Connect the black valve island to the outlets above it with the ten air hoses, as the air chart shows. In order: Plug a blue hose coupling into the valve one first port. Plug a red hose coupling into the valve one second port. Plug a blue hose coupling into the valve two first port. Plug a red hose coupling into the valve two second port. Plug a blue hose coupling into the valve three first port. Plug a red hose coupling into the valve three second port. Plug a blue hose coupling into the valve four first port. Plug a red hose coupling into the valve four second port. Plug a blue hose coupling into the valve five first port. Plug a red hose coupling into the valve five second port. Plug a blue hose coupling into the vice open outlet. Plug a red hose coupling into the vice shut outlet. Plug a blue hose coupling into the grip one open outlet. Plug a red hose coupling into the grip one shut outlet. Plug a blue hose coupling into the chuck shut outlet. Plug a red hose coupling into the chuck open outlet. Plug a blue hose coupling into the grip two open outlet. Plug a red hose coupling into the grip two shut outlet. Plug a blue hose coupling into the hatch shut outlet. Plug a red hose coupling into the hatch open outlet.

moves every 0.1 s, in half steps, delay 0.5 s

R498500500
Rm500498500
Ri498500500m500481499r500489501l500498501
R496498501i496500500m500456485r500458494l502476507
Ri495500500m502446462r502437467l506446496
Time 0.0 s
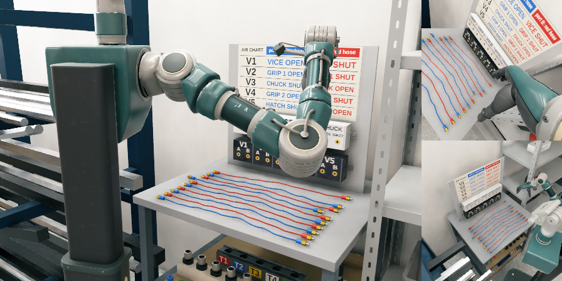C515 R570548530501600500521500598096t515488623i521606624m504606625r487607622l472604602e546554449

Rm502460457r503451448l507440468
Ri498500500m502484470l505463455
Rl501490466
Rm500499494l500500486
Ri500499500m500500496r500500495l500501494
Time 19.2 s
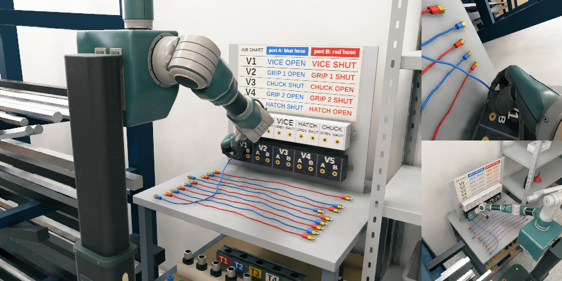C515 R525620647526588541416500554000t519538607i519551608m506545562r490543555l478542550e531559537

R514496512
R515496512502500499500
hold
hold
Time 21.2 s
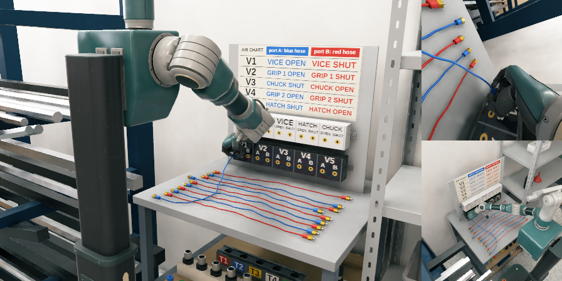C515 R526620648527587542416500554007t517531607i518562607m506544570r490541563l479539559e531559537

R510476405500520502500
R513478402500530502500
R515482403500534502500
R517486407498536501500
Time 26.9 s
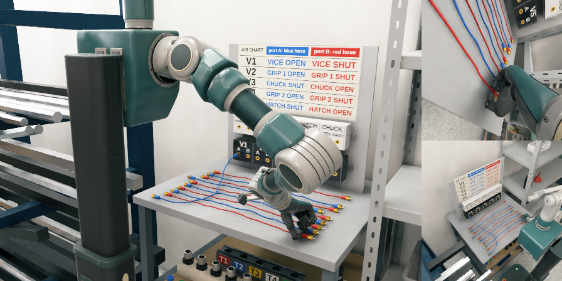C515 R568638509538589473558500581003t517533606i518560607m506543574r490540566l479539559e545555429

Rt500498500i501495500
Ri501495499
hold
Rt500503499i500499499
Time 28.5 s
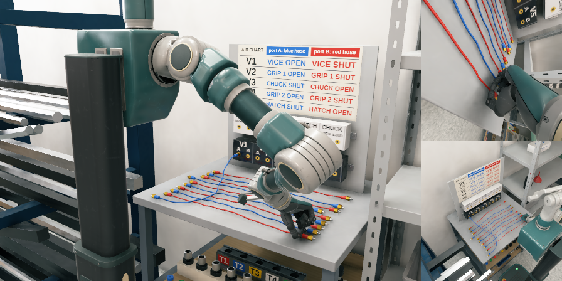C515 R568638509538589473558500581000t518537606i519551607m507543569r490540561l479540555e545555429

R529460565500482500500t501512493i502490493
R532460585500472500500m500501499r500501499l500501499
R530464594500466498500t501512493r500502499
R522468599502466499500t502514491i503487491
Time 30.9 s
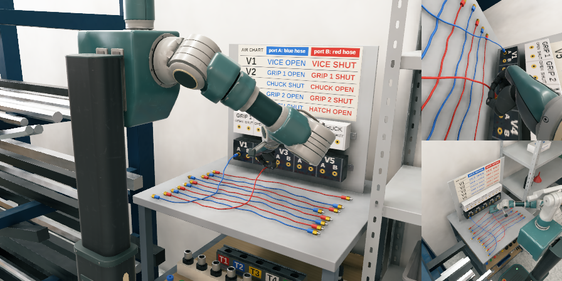C515 R554615602540587529444499583000t518539607i519551608m507545562r490543556l478542551e560561489

R459510564500492500500
R476508552
R491504529
R496500507
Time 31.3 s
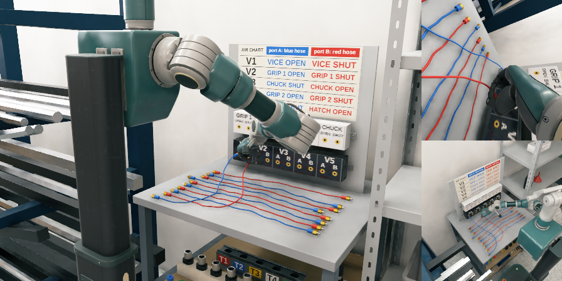C515 R539617619532587538424500565000t518539607i519551608m507545562r490543556l478542551e555560508

Rt503522484i505480483
Rt502518488i504483487m500501499r500500499
Rt501514492i503487491l500501499
Rt501512493i503488492
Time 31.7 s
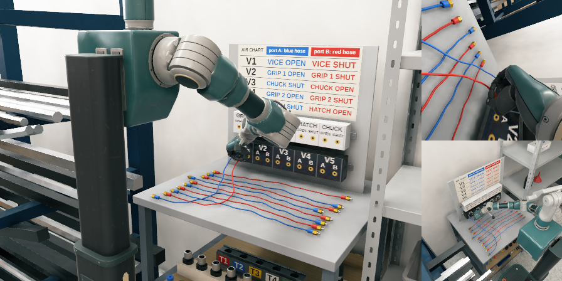C515 R530619634529587540419500559000t518539607i519551608m507545562r490543556l478542551e546560523

hold
Rm500500501l500499501
Rr500500501
R500500500
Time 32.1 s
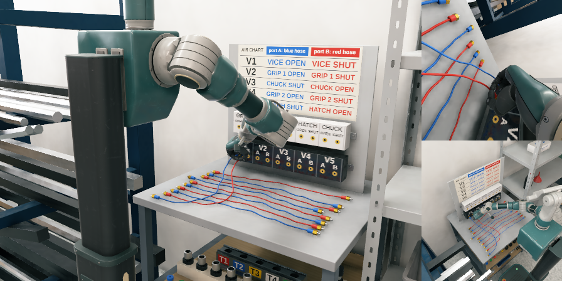C515 R530619635529587540420500559000t518539607i519551608m507545562r490543556l478542551e545560524

R507502512495494503500
R511500521490488506500l501500500
R507498520
R503498511
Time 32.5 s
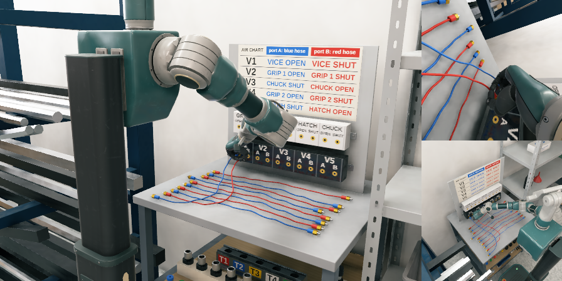C515 R530619635529587540420500559000t518538607i519551609m507546562r490543555l478542550e545560524

R503498505
R503496505500500500500
R501498504
R501498504
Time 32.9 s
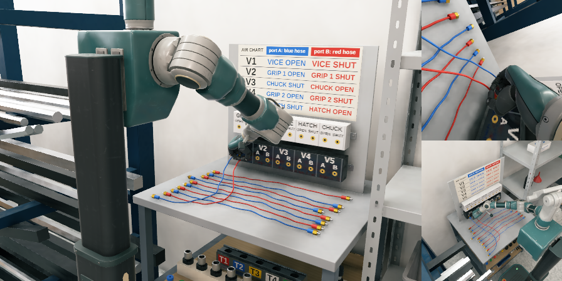C515 R532620638525589538416500555000t518538607i519551609m507546562r490543556l478542551e543558528

R504498507t501514492i503487491
R508496508t501516490i503485489
R512496511503500497500t502518489i504483487
R513496514505500495500t502520487i504482485
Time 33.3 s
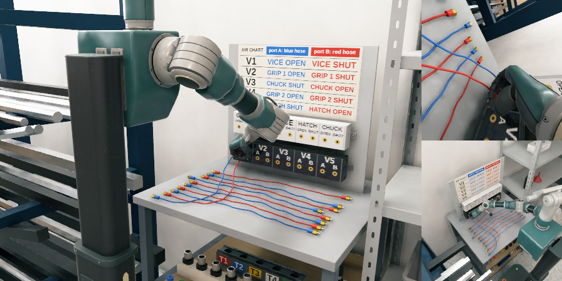C515 R533620639524589538416499555000t518538607i519551609m507546562r490543556l478542551e541558531

R514498516505500495500t502522485i505480483
R518498517505500495500t502524484i505479482
R520498520
R522496520505502497500
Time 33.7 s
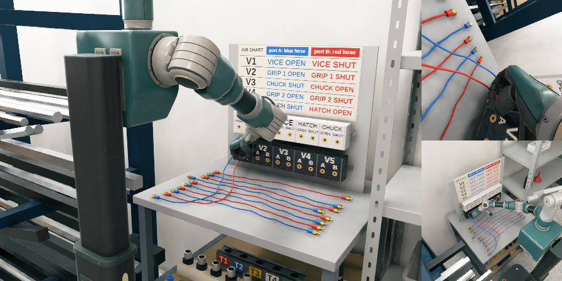C515 R533620640524590538416500554000t519538607i519551608m507546562r490543556l478542551e540557532

R523496522505502497500t502523485
hold
R523500522503500497500i505479484
hold
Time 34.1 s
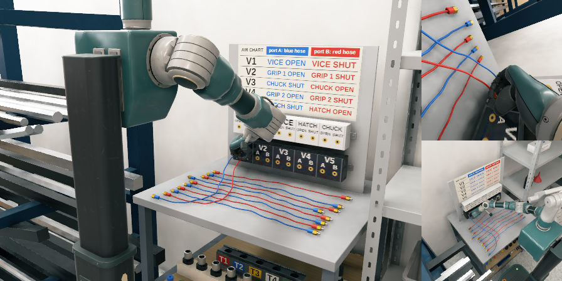C515 R533620640526588540416500554000t519539605i520550607m507546562r490543556l478542551e539558532

hold
hold
hold
hold
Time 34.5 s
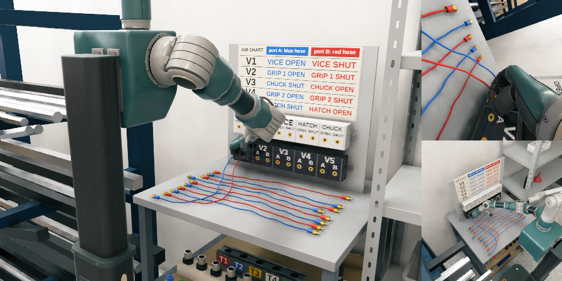C515 R533619640526587541416500554000t519539605i520550607m507546562r490543556l478542551e539558532

R523502516500502500500
R519502513498502501500
R514502510495502503500
R506500508495502503500
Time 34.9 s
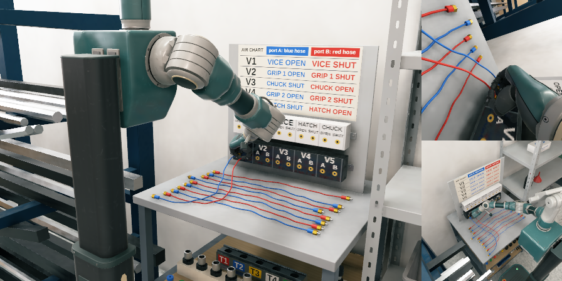C515 R533619640526587542416500554000t520539605i520550606m507546562r490543556l478542551e539558532

R503498505496502501500
R498498500498500501500i505479483
R495498495t502523484e508496494
R489500487i505479482e514498487
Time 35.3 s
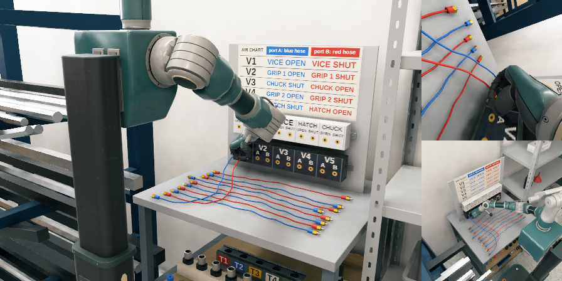C515 R533620640525588540416499554000t519539605i520550607m507546562r490543556l478542551e539558532

R479498476
R473498466t502520486i505482485
R479496476t501515490i503485489m500500499r499501499l500501499
R490498489t500511493i502489492
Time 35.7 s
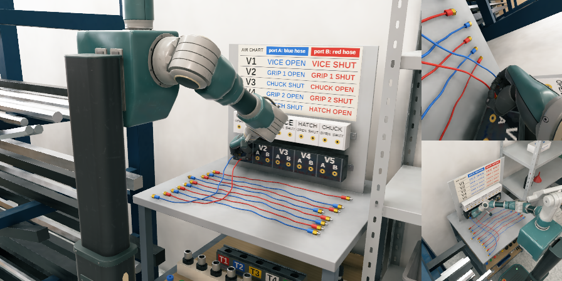C515 R533620640524589538416499555000t519539606i519550608m507546562r490543556l478542551e540558531

Rr500500499
Rm500500501l500499501
Rr500499500
hold
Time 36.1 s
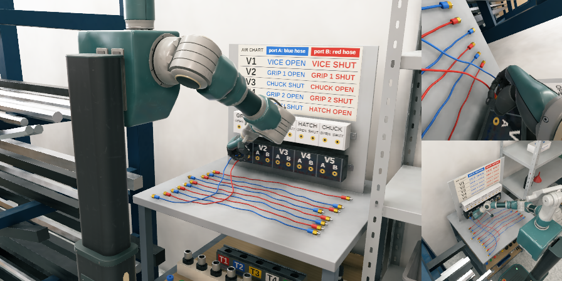C515 R529620635524589538416499555000t519539606i519551608m507546562r490543556l478542551e544558527

Rl501500500
hold
R498500501502500499500
R508498510508498494500
R516498519513496491500
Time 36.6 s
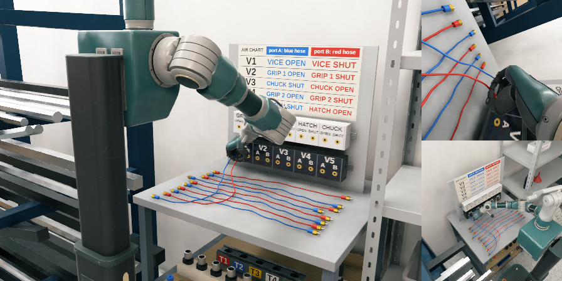C515 R529620634524589538416499555000t519539607i520551608m507546562r490543555l477542551e545558526

R512496518510496492500
R504498509
R502496507r500500501
R502498507
R502498507
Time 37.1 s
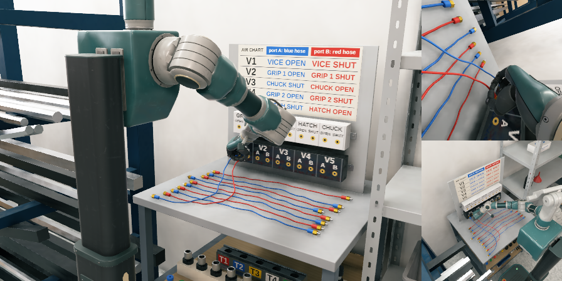C515 R531620636526587541416500554000t519539607i520551608m507546562r490543555l478542550e544559526

R503498505
R503498503
R505498503t500513492i502487491
R506498508t501515491i503486489m500499500
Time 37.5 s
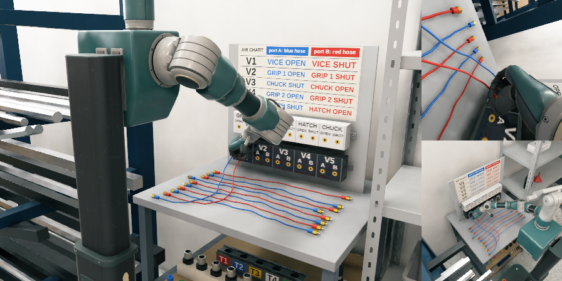C515 R533620639527585545415500552000t519539607i520551608m507546562r490543556l478542550e543559527

R506498510t501517489i503484487
R508498510t501520487i504482486
R512496511t502521485i505481484
R514496512t502523484i505479482
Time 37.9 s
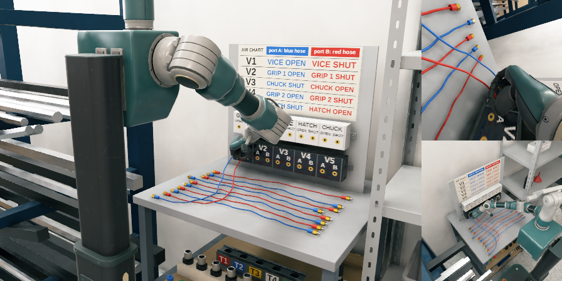C515 R534620640527585544415500552000t519539606i520551608m507546562r490543556l478542550e542559528

R513496514
R515496514
R514496516
R514496516
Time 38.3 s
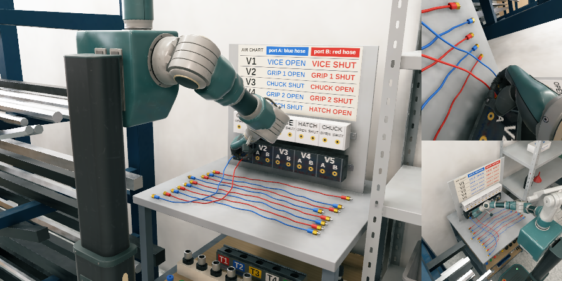C515 R534620640527586544415500552000t519539606i519550608m507545563r490543556l478542550e541558530

hold
hold
R516496519
R515496520
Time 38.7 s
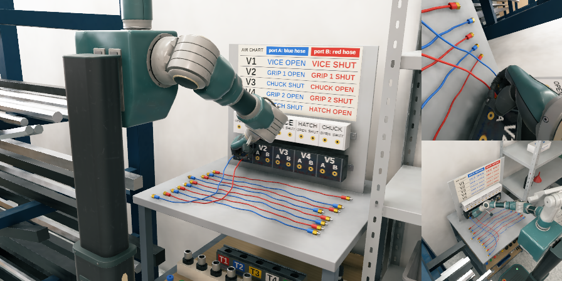C515 R534620640526586544414500552000t519539606i520550607m507545563r490543556l478542550e540558531

R517494523
R516494525
Ri505479483
hold
hold
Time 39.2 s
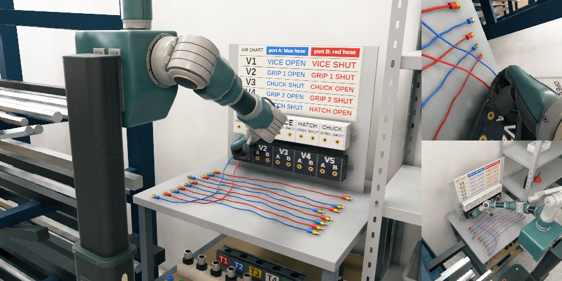C515 R535620640526586544414500552000t519539606i520550607m507545563r490543556l478542550e540558531

R514494512
R509494506t501516490i503486489m500500503r500499502l500499501
R508494502t499504497i500500497m500499506r500498506l501499503
R504494499t498494501i498510500m499499510l501498507
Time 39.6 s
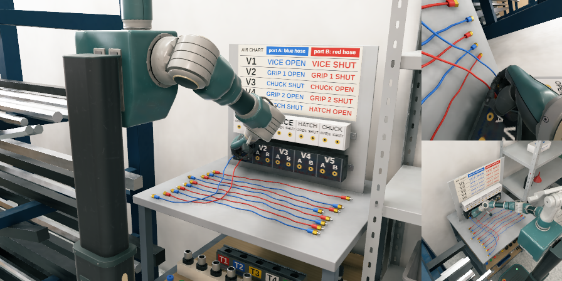C515 R534620642527586544415500552000t519539605i520550607m507545562r490543556l478542550e539558532

R499494496t498492502i498511500r500499507l500498505
R495494495t498490503i499510502m500500505l500499502
R494498492t498493501i499506501m500500502r500499503l500500502
R490496489t500499500i500501501
